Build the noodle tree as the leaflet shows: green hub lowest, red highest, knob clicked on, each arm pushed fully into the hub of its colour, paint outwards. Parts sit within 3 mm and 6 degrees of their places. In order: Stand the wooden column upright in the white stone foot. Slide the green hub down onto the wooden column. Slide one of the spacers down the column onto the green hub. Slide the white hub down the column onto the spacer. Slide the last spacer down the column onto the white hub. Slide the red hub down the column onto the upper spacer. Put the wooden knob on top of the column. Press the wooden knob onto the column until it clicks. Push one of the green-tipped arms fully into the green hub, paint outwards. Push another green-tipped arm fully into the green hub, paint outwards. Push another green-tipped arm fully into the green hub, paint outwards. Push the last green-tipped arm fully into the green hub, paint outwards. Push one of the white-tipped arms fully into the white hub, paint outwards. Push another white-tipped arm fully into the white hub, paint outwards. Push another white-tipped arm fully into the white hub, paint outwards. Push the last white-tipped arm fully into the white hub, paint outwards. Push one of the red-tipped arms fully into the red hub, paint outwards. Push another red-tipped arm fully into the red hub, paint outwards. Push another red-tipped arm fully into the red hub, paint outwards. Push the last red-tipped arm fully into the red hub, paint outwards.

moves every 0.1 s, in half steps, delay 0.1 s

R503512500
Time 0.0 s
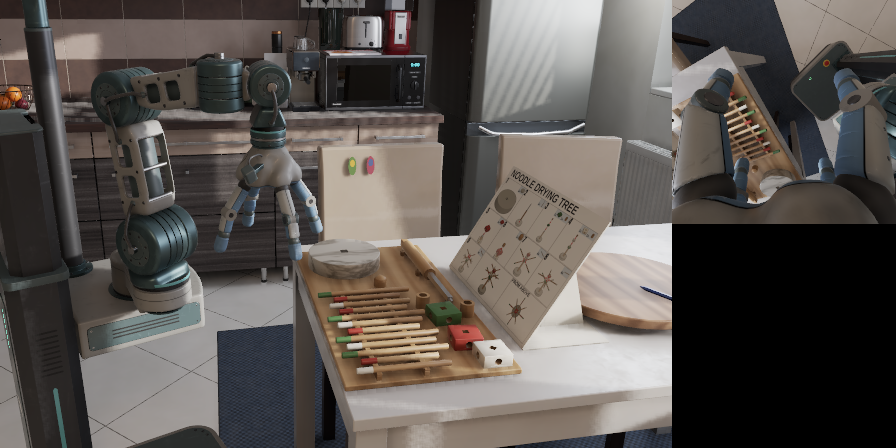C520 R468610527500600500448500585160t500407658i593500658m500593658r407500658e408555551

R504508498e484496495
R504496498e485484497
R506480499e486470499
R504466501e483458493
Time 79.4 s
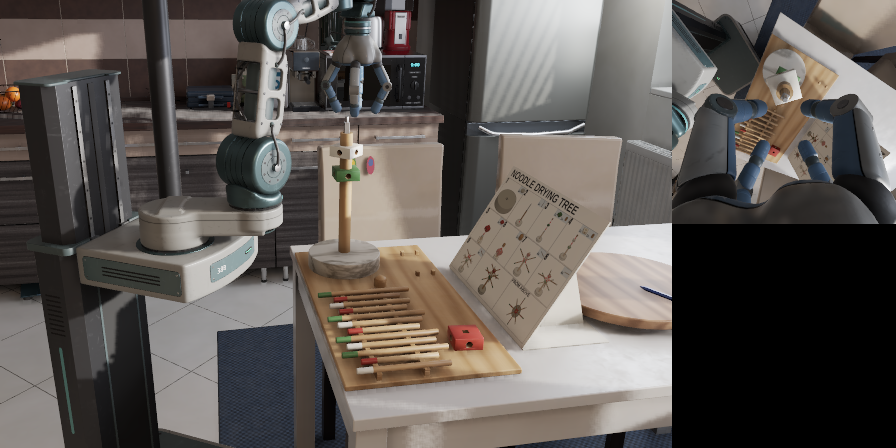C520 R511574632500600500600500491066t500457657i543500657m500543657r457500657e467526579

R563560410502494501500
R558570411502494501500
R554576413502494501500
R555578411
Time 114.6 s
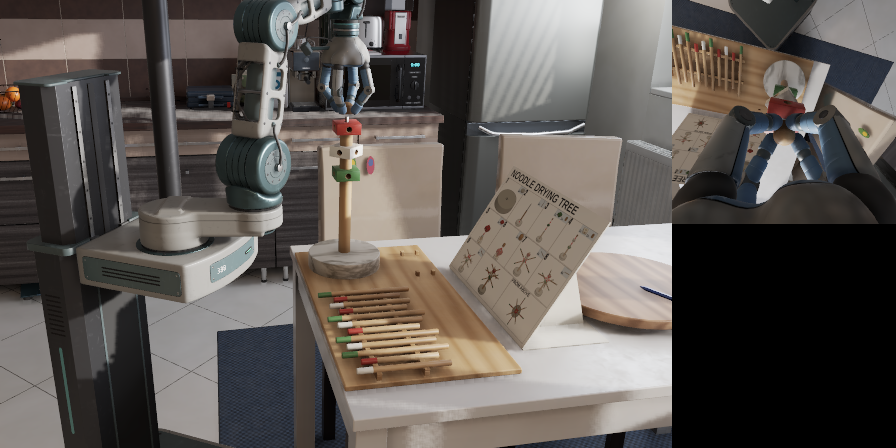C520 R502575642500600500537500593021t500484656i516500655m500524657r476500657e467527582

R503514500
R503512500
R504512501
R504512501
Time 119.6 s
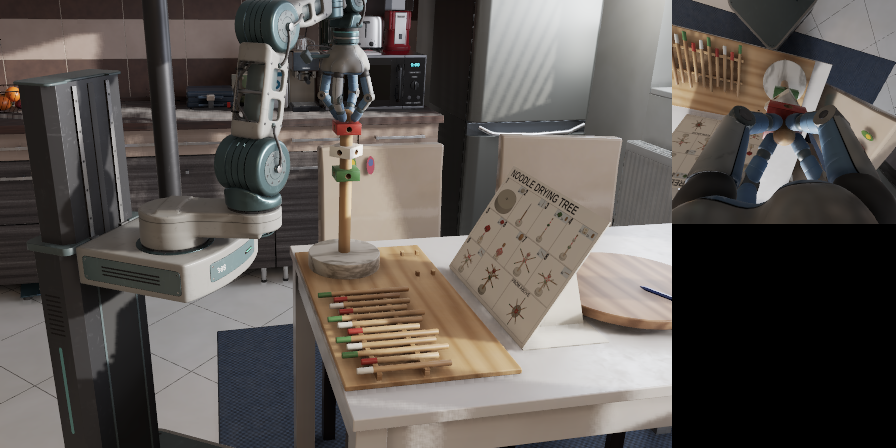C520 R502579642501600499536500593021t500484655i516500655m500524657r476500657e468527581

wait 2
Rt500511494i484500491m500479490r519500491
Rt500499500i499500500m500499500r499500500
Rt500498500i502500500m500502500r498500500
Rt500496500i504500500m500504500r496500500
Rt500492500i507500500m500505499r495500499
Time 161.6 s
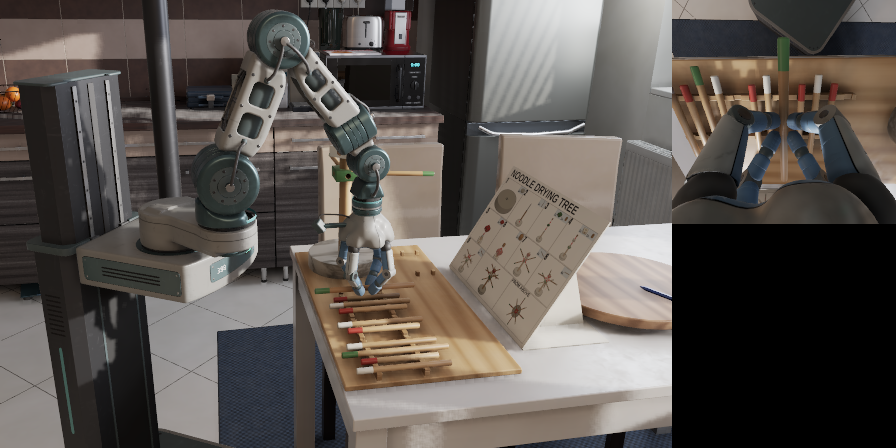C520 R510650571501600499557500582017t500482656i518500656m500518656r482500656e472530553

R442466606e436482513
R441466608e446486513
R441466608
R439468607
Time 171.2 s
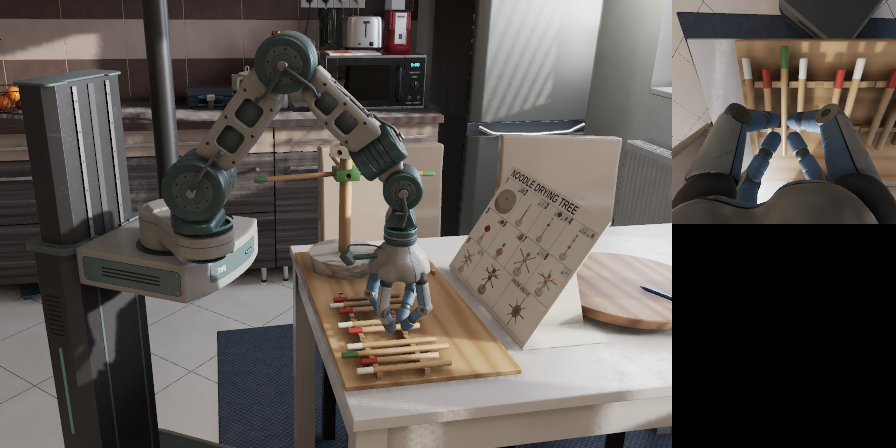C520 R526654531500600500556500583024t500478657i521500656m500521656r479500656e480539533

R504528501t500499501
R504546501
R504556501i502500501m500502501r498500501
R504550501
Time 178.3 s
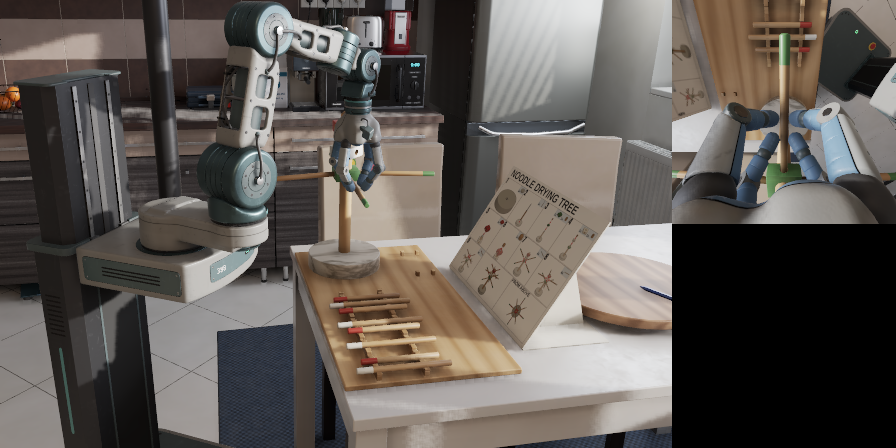C520 R509612615500600500417500556026t500477656i523500656m500523656r477500656e466528563

R503500500t500498501i502500501m500503501r497500501
R503490500t500498501i502500501
R503478500t500498500
R506464495500504500500
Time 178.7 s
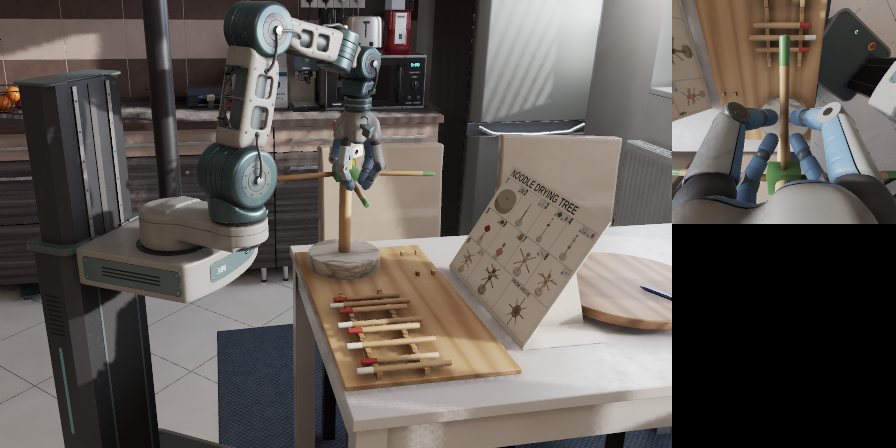C520 R509609615500600500417500556031t500475657i525500657m500525657r475500657e465527562

R513458489500508500500t500499500i501500500
R529470474500516500500
R546492454499528502500
R562512432499540502500
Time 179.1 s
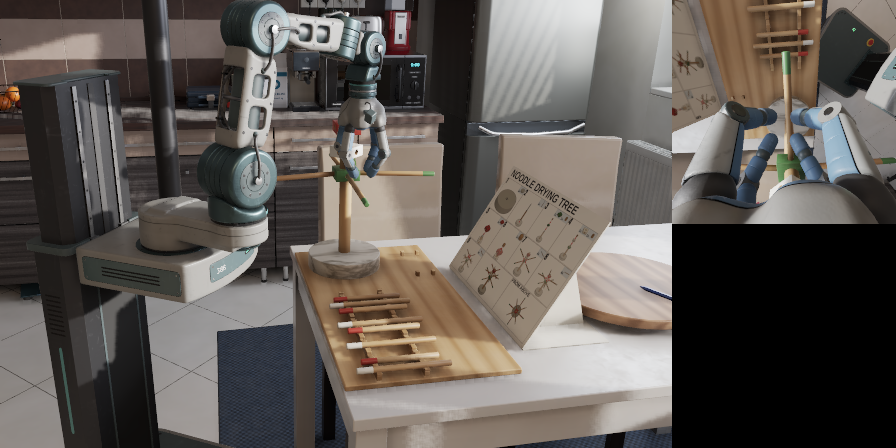C520 R514603609500600500425500566032t500474657i525500657m500525657r475500657e465527560

R573526414500548500500
R569540409502554501500
R555548411502558501500
R532564419504562501500
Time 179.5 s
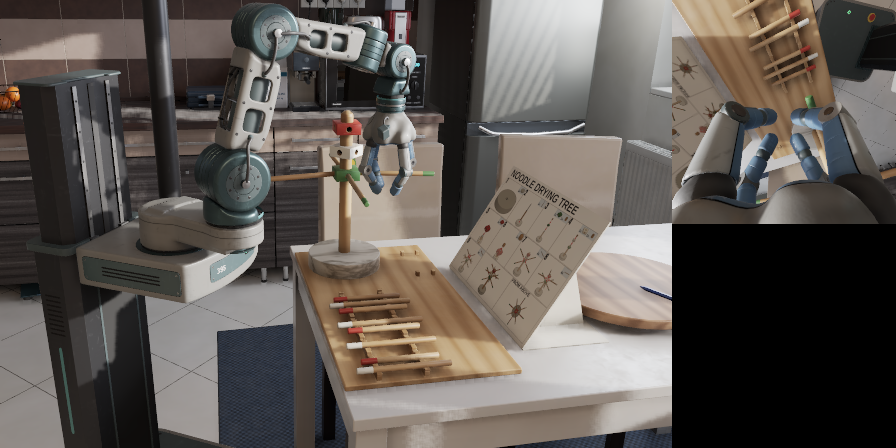C520 R527610591499600501455499589032t500474657i526500657m500525657r475500657e470529556

R510582425506566502500e484502461
R494596426506568502500
R488600425505566504500
R483592438503560502500
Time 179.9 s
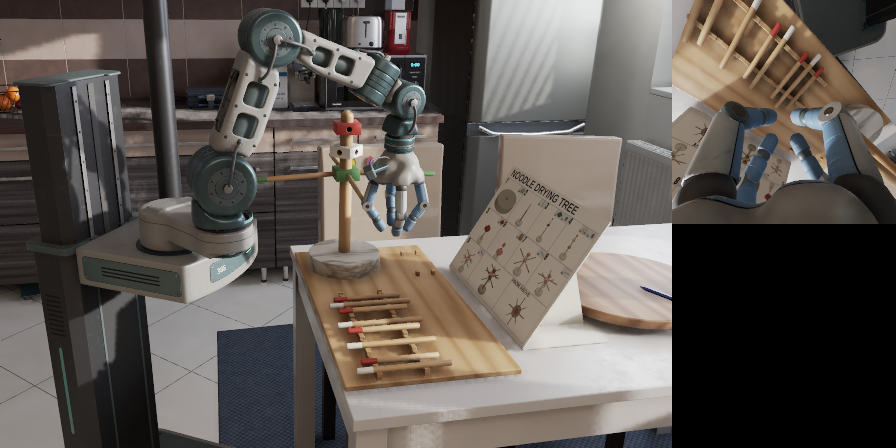C520 R527629575499600506502494600032t500474657i526500657m500525657r475500657e472531549

R481582459502554504500
R474566491502552504500
R469556522502550504500
R469554542500544503500
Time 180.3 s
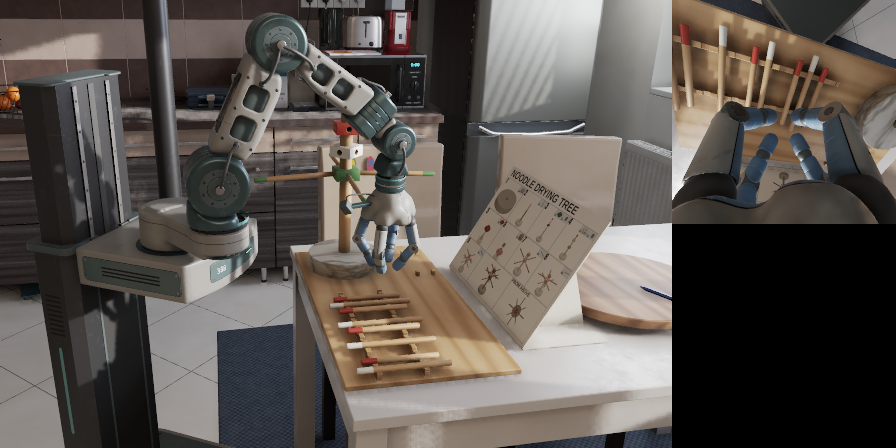C520 R521643572498600508541493591032t500474657i526500657m500525657r475500657e474532549

R474556546500534503500
R485552534500520503500
R495540516502508501500
R499524504
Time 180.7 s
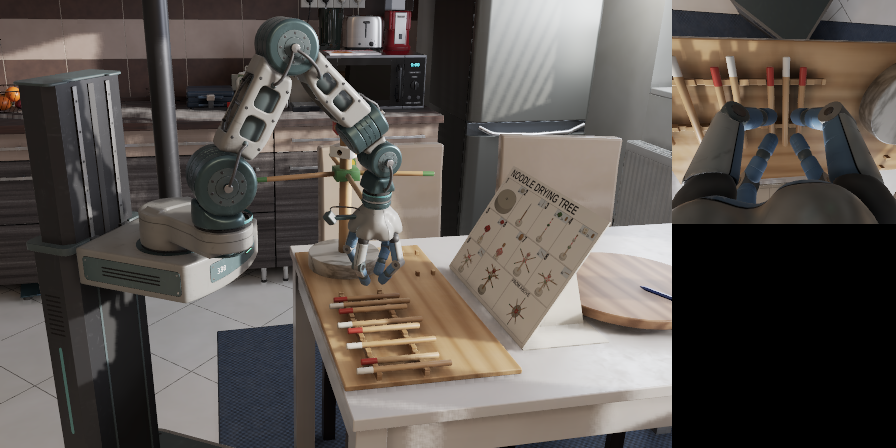C520 R517653579498600508556494583032t500474657i526500657m500525657r475500657e479535554

R502510501
R504504501500500500500
R504502501
R503502500t500503500i498500500m500498500r502500500
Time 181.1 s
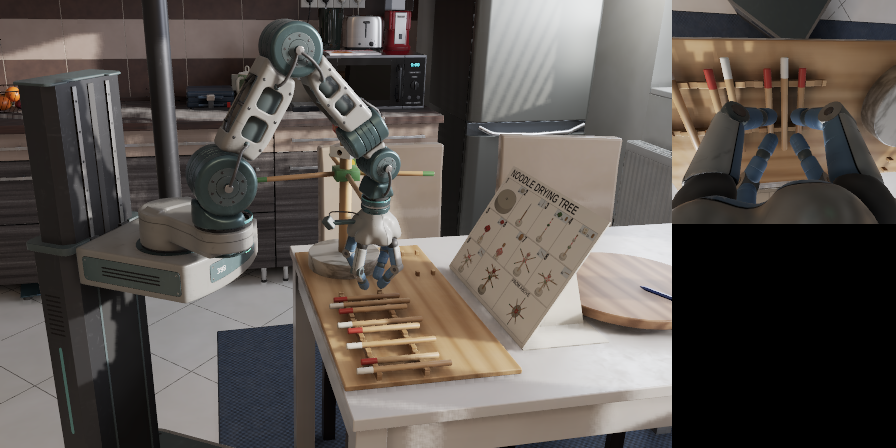C520 R517654579498600508556494583032t500474657i526500657m500525657r475500657e480535555

Rt500502499i495500498m500495498r504500498
Rt500502500i498500500m500498500r502500500
Rt500502499i496500498m500496498r504500498
R503504500t500500501i501500501m500501501r499500501
R503514502t500502499i496500499m500496499r503500499
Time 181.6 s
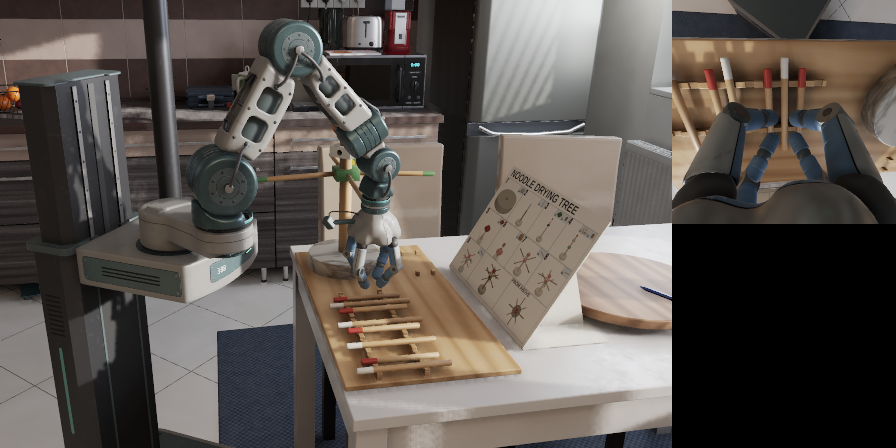C520 R517654579498600508556494583026t500477657i522500656m500522656r478500656e480535555

R503528502t500505498i491500497m500491497r508500497
R504544505t500500501i501500501m500502501r499500501
R504556505m500504502
R502552504
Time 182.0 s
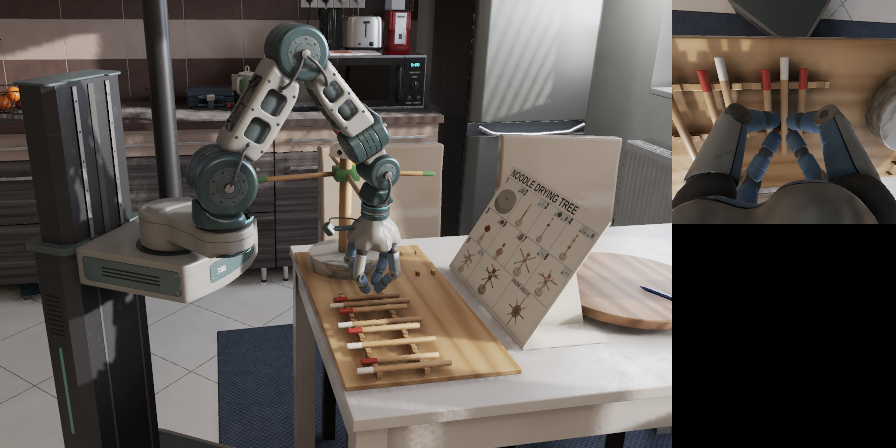C520 R517661580498600508556494583021t500479657i519500656m500519656r481500656e485539558

R503538502t500499500
R502528501
R502524501i501500500
R501518498t500498501r498500501
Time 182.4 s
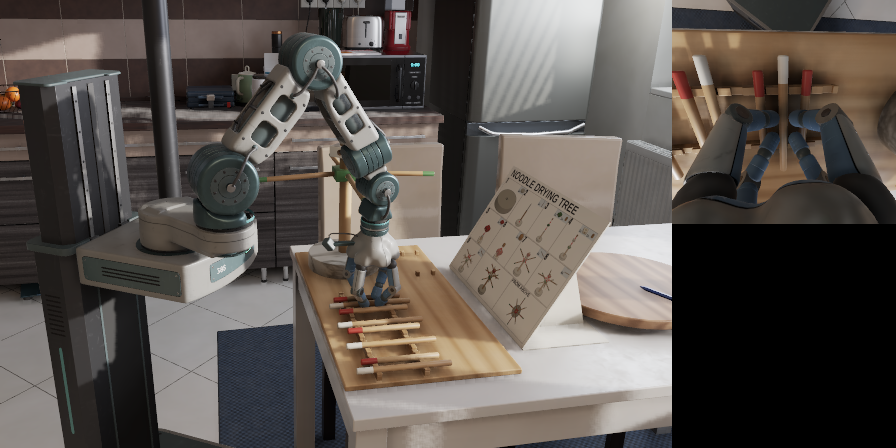C520 R517668581498600508556494583024t500479657i522500657m500522657r479500657e489542560

Rt500497501
Rt500496502i503500501m500503501r496500502
R502510497t500495502m500504501r495500502
Rt500501502i499500502m500498501r501500502
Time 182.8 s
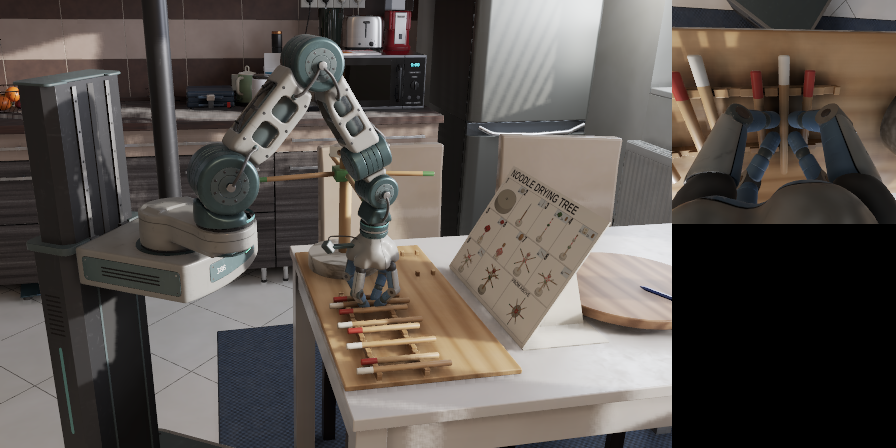C520 R517668581499600508556494583022t500479656i521500656m500521657r480500656e489542560

Rt500502501i498500501m500497501r502500501
Rt500503501i497500501r503500501
Rt500501499i497500498m500497498r502500499
Rt500504497i491500495m500491495r507500496
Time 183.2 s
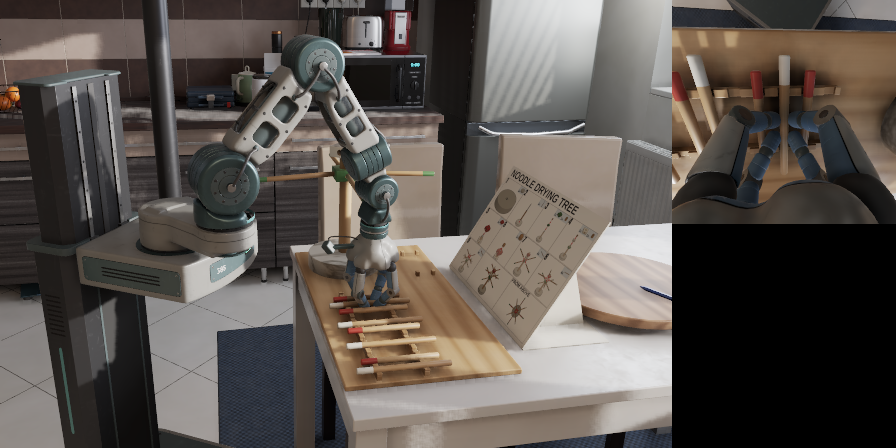C520 R517668581498600508556494583019t500481658i520500658m500520658r481500657e489542560

Rt500508495i486500492m500486492r513500493
Ri486500493m500486493r513500493
hold
hold
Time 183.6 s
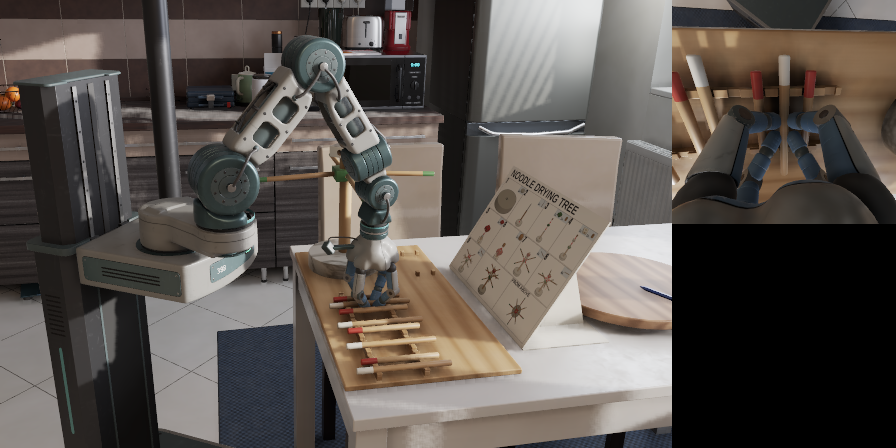C520 R517669581498600509556494583017t500483656i518500656m500518656r483500656e490542560

R502496497
R504482495
R510460493500504500500t500504499i492500496m500491496r507500497
R523444489500508500500
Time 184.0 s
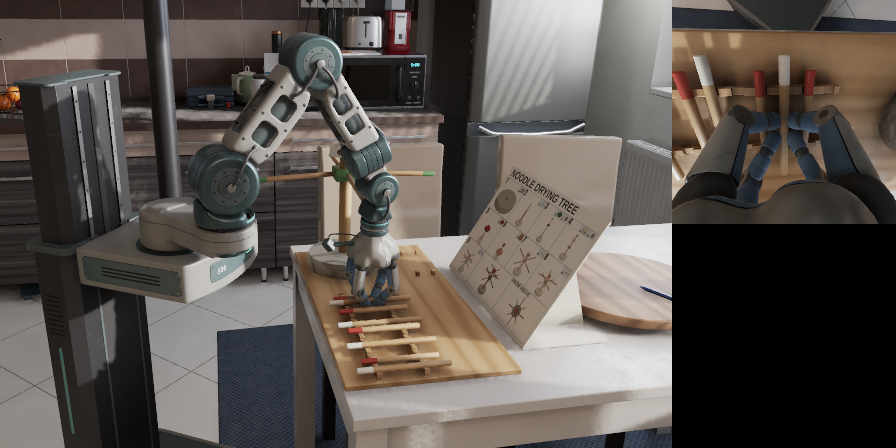C520 R517664580499600508557494582017t500482656i518500656m500518656r482500656e487540558

R549432484499520502500t500504498i491500496r508500496
R573424484498532503500t500506497i489500495m500489495r510500495
R580422499496542505500t500507497i488500494m500488494r512500494
R570424519496546505500t500507497i487500494m500487494
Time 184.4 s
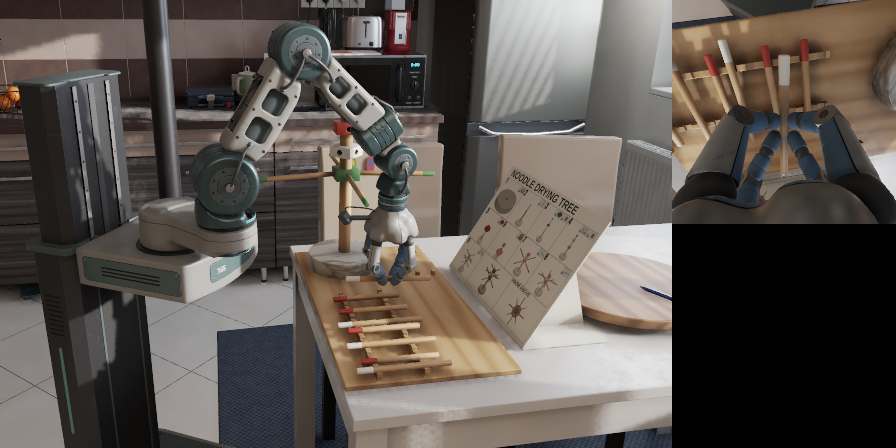C520 R529648578499600508573496568017t500482656i518500656m500518656r482500656e484536555

R555422547498552503500
R540416571498556503500e474482528
R525414590498558503500r512500494
R514416599496560505500
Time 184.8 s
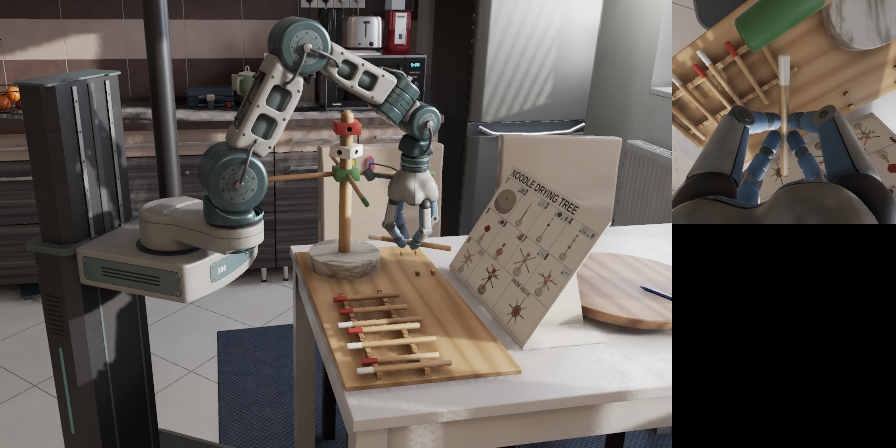C520 R538630591499600506594499535016t500482656i518500656m500518657r482500656e483534561

R508418605495562504500
R503420608493564502500
R497426612494568501500
R494434617494572501500
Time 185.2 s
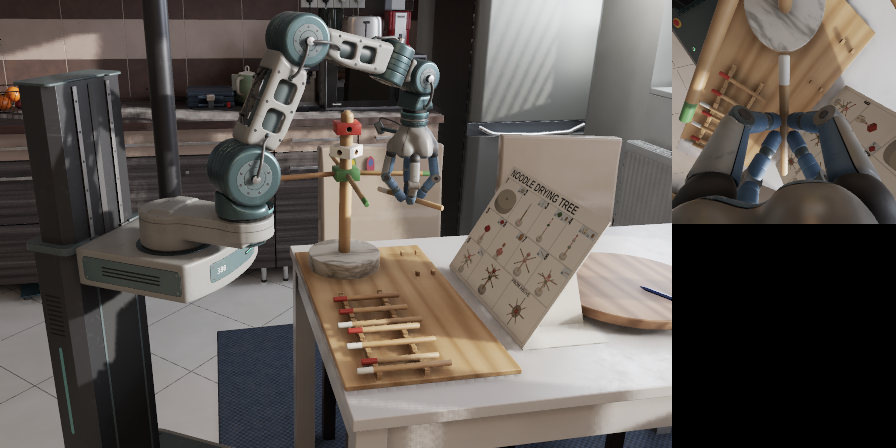C520 R538612613500600502599500489016t500482656i518500656m500518657r482500656e482532573

R493446621497574500500
R490458626497574500500
R486470631499574502500
R484480634500572500500
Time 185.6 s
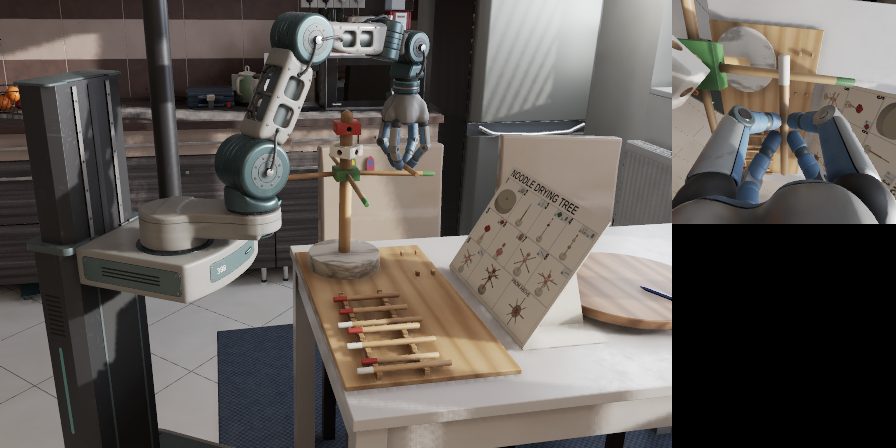C520 R535602638500600500579500439016t500482656i518500656m500518657r482500656e485534590

R478488632500570500500
R471492628500570500500
R469494611500564500500
R466496587501554498500
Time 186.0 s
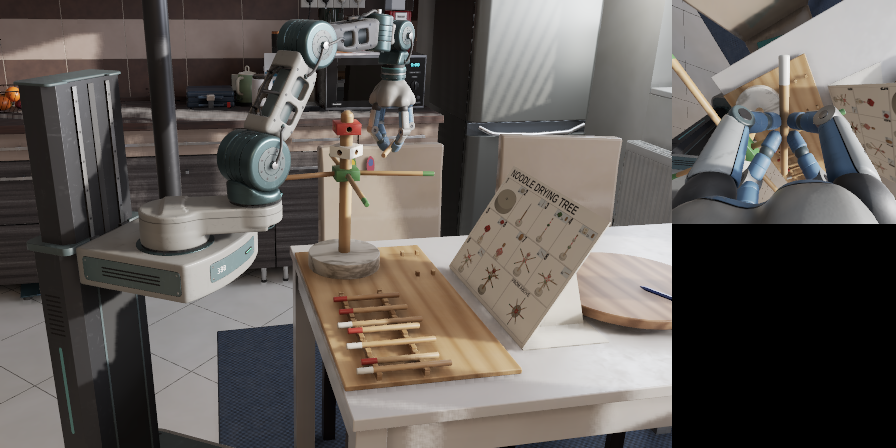C520 R529599664500600499541499409016t500482656i518500656m500518657r482500656e485538610

R468498551503542500500
R469500519502528501500
R475502497502514501500
R482500487
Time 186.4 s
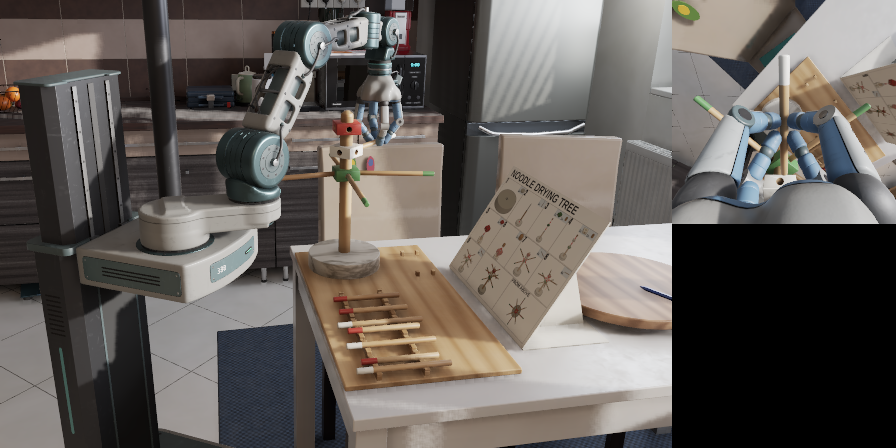C520 R523599671500600499519499402016t500482656i518500656m500518657r482500656e482537612

R492502487t500504498i492500496m500492495r508500496
hold
R503504500
Rm500491496
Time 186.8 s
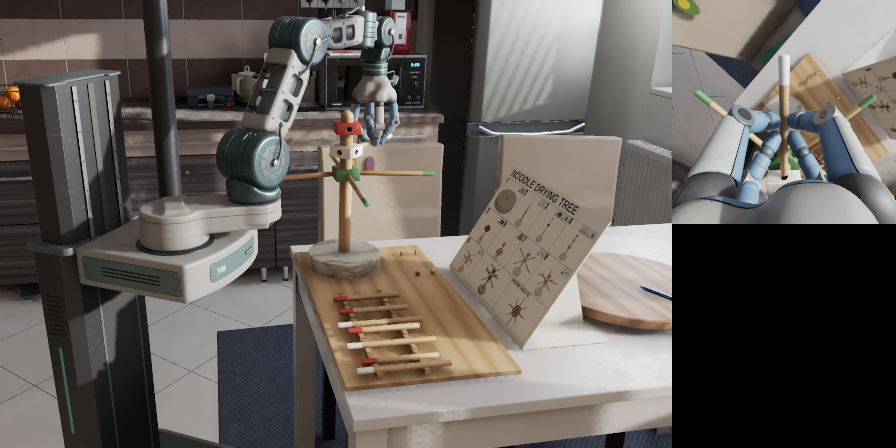C520 R521599669500600500519500402017t500482656i518500656m500518656r482500656e481536610

hold
hold
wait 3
R503502502
hold
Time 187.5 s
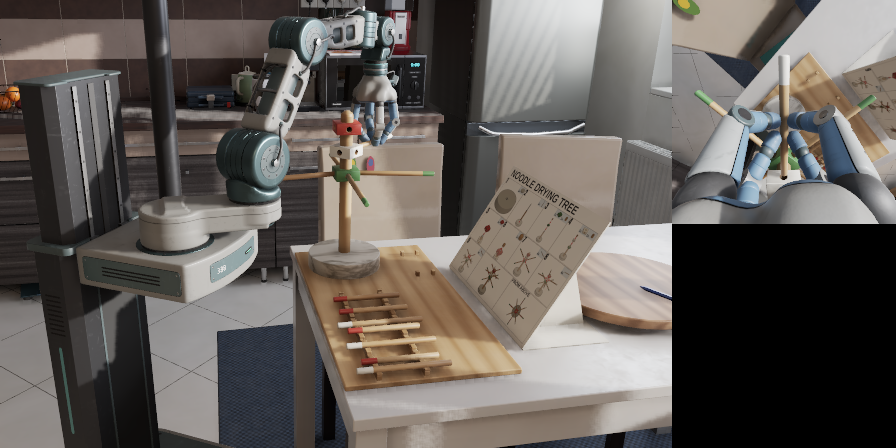C520 R521598669500600500519500402017t500482656i518500656m500518656r482500656e481536610

hold
R502502501
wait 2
R500502497503502500500
R496500495
R496498492503500500500
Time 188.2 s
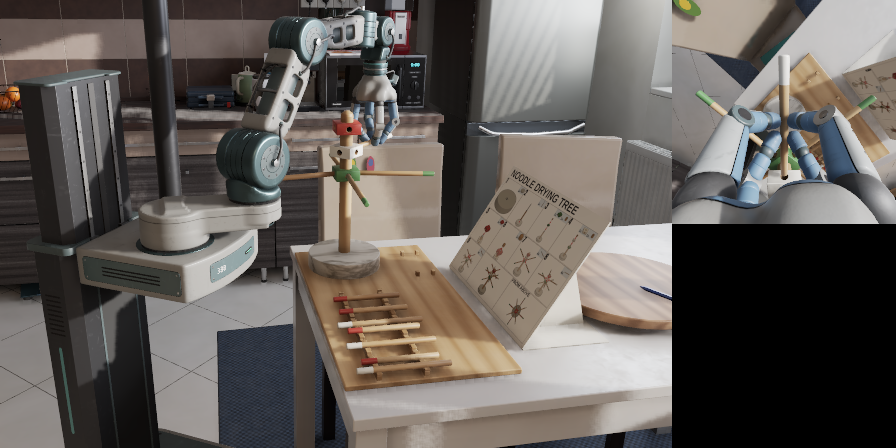C520 R521598669501600501518501402017t500482656i518500656m500518656r482500656e480535609

R496502492
R497502490
R497502490
R497502490
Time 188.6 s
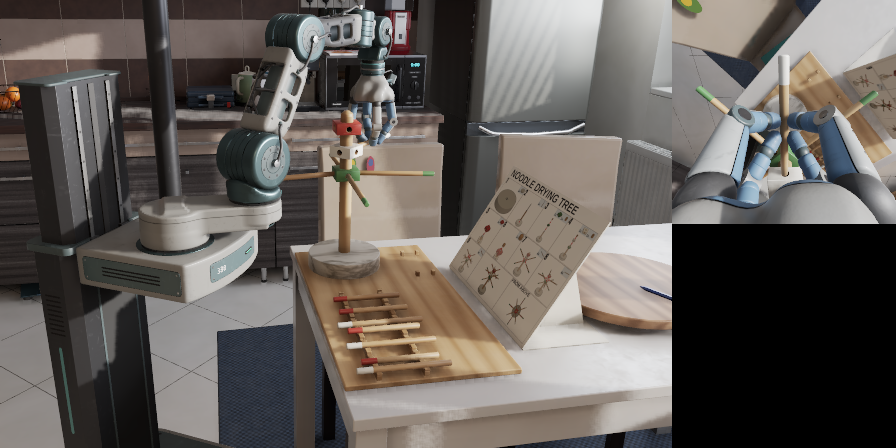C520 R519598667501600501519501402017t500482656i518500656m500518656r482500656e479534606

R497502490
R497502490
R496500492
R494502491
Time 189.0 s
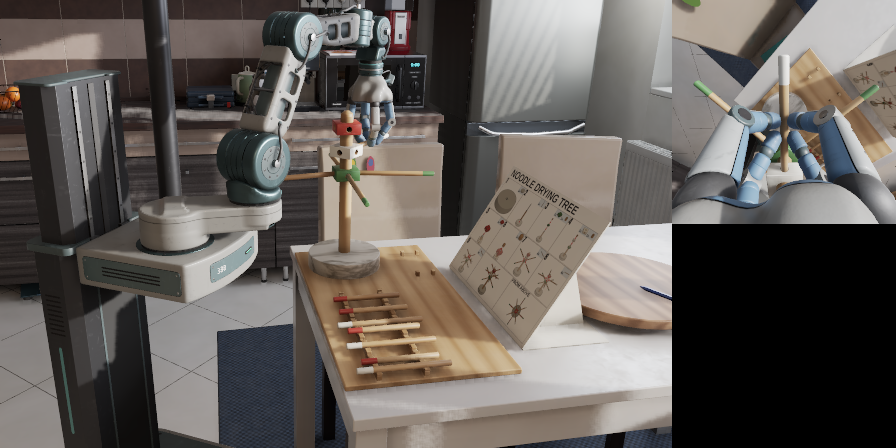C520 R518598665501600502519501402017t500482656i518500656m500518656r482500656e478533604

R494502491
hold
hold
hold
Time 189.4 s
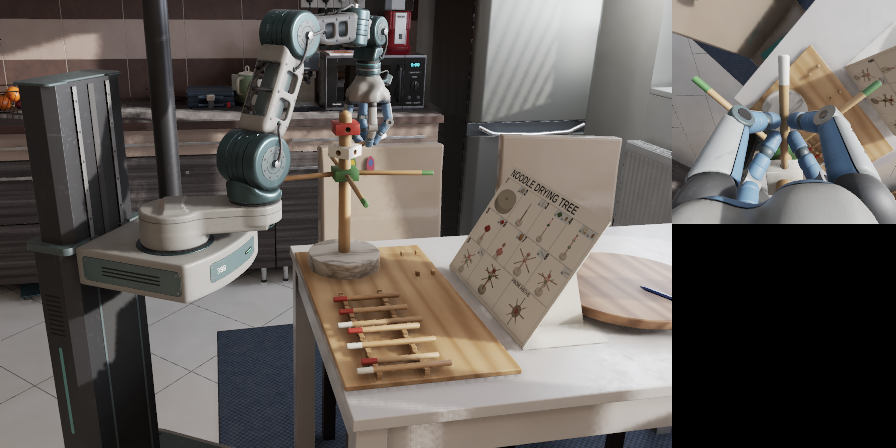C520 R517598663501600502519501402017t500482656i518500656m500518656r482500656e477532603

R503502500
R503502500500500500500t500504499i493500497m500492497r507500497
Rt500502499i497500498m500497498r503500498
Rt500499500i501500500m500501500r499500500
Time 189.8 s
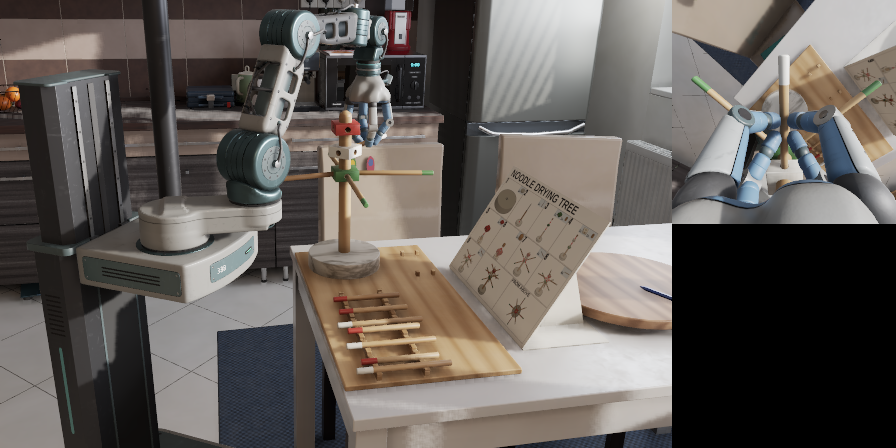C520 R517598663501600502519501402018t500482657i519500656m500519656r482500656e477532603

Rt500497500i502500500m500503500r497500500
Rt500495500i504500500m500504500r496500500
hold
Ri503500500r497500500
Rt500498500i503500500m500502500r497500500
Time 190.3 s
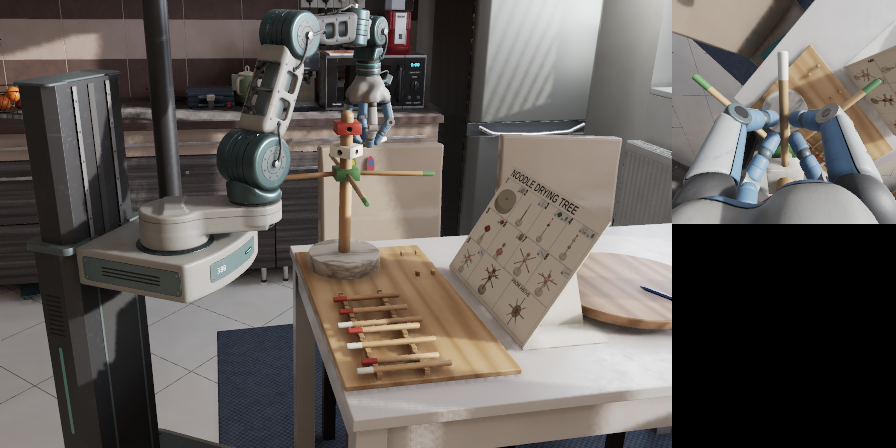C520 R517598663501600501519501402027t500477657i523500657m500523656r478500656e477532603

Rt500498501i502500501m500502501r497500501
R503494500i502500501m500502501
R503482500499500502500m500502501
R508464499496498502500t500499500
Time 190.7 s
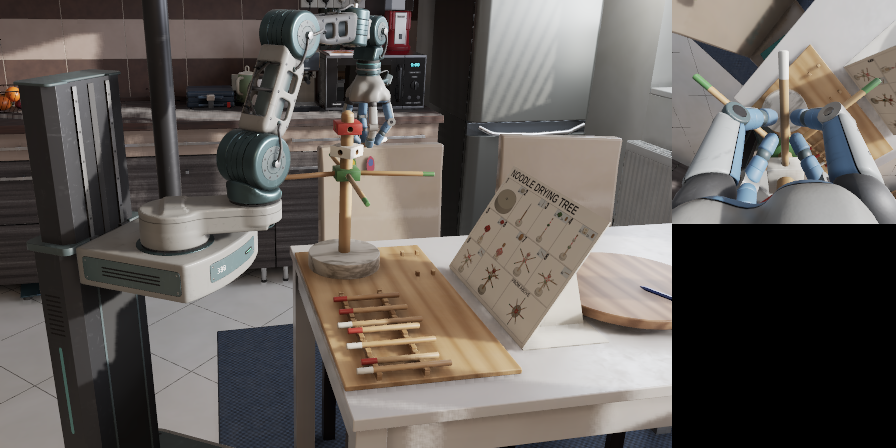C520 R517597663501600501519501402031t500475657i525500657m500525657r475500657e477532603

R514452498497494500500r499500500
R530450492499482502500e503506512
R548462478500468503500e512506507
R558488461500456503500e513502492
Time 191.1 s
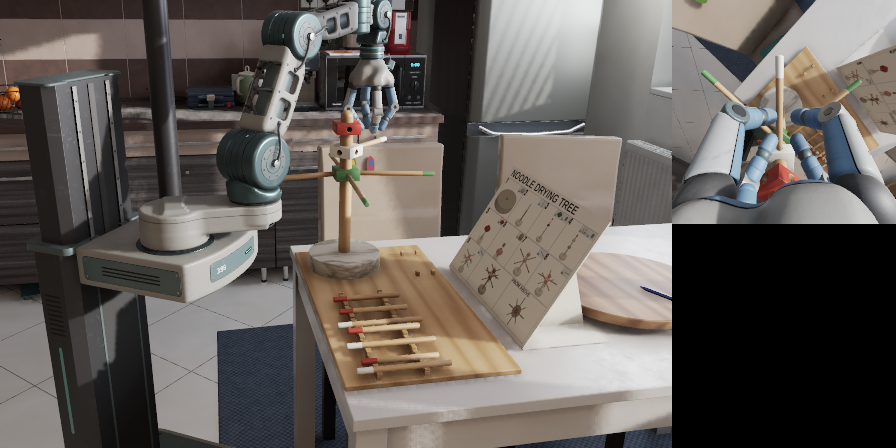C520 R521586662501600500528499404032t500474657i525500657m500526657r474500657e480534606

R559504446500448500500e515498469
R554520423500444500500e510492445
R544538403502440501500e488480432
R529550392500438503500e474476424
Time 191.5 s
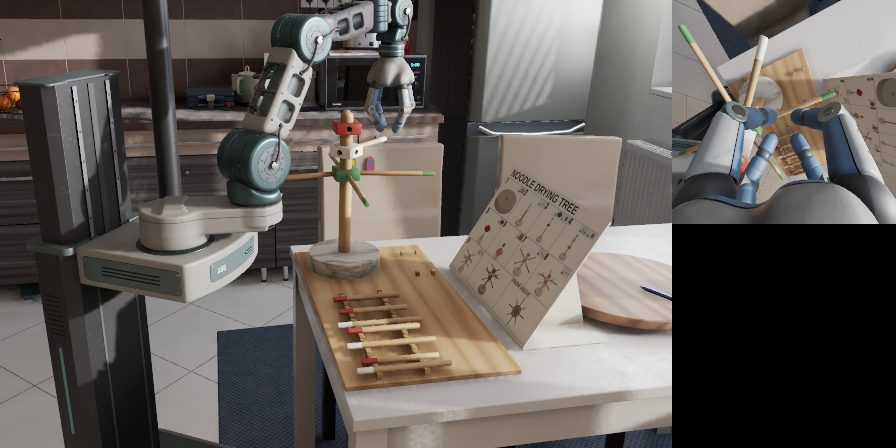C520 R532588648501600499562499421032t500474657i525500657m500526657r474500657e483533596

R520554388500438503500e472478420
R516560383500438500500e467480419
R511562387500438500500e465484422
R511560387500436500500
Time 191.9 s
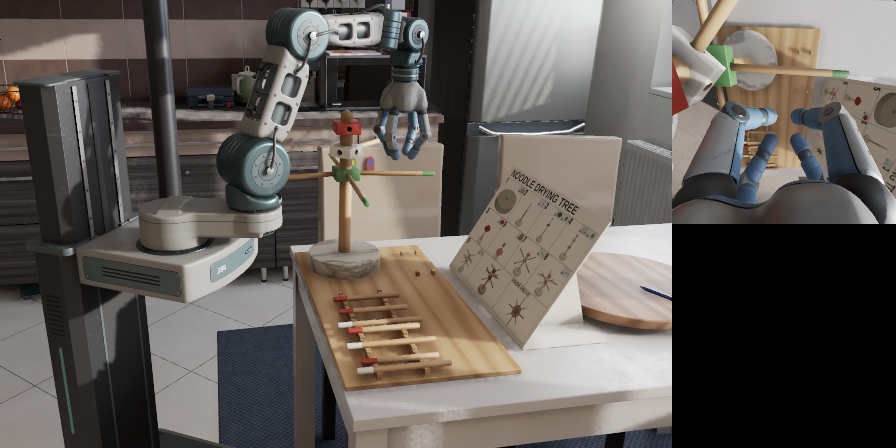C520 R536600624500600500590500457032t500474657i525500657m500526657r474500657e480531579

R511560387500434500500
R510564388500432500500
R503568391500434500500
R498574394500436500500
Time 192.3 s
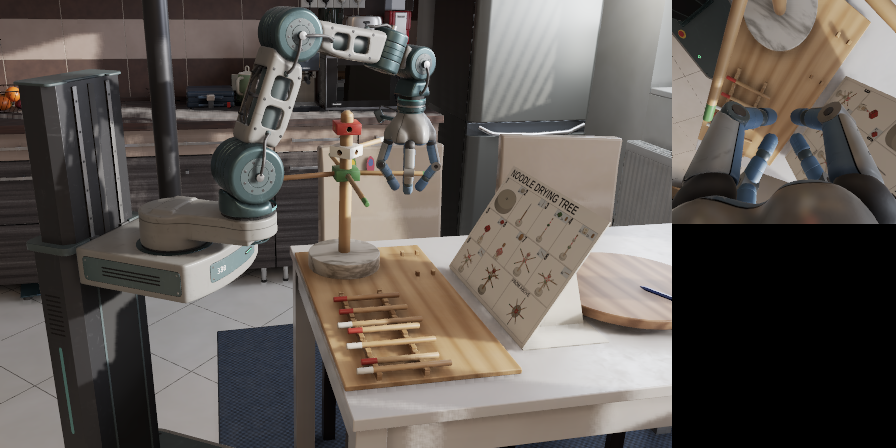C520 R537613600500600500600500504032t500474657i525500657m500526657r474500657e478530566

R491576397500438500500
R479578400498438499500
R468580405498438499500
R459580410498440499500
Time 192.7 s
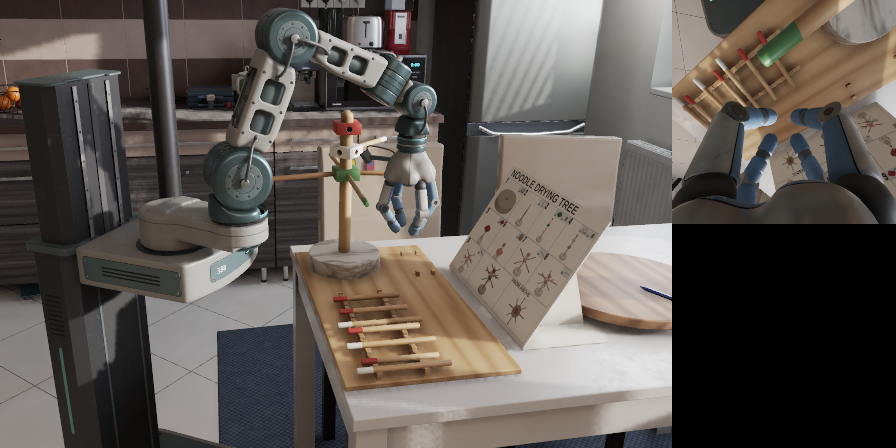C520 R533629579500600500588499548032t500474657i525500657m500526657r474500657e477531556

R453580416499440502500
R454578431499448502500
R461574449500460500500
R475562469500476500500
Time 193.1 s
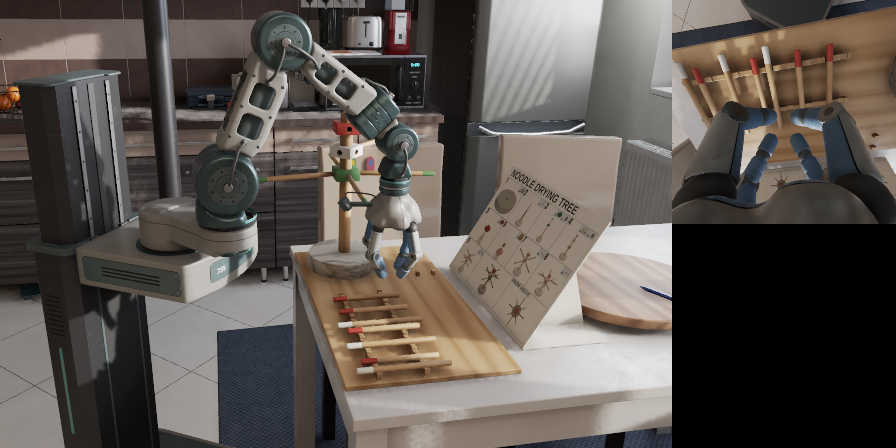C520 R523646563500600500562500578032t500474657i525500657m500526657r474500657e477532549

R491546486500490500500
R500528497
hold
R503504500
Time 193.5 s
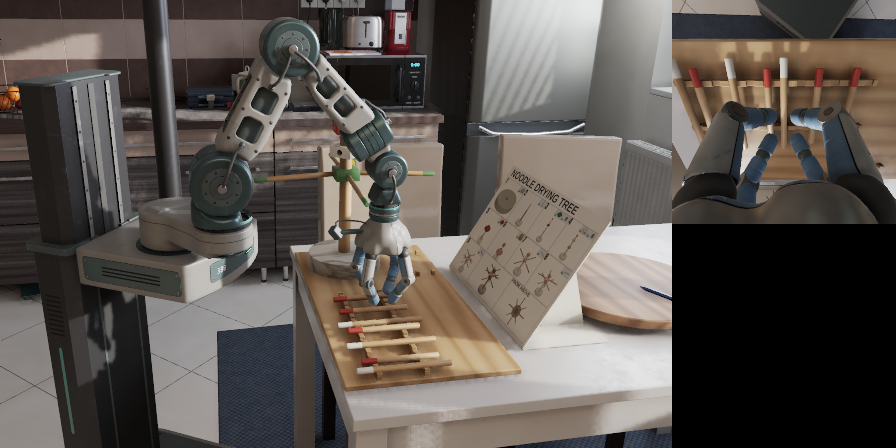C520 R520654560500600501556500583032t500474657i525500657m500526657r474500657e480534549

hold
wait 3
R506504499
hold
hold
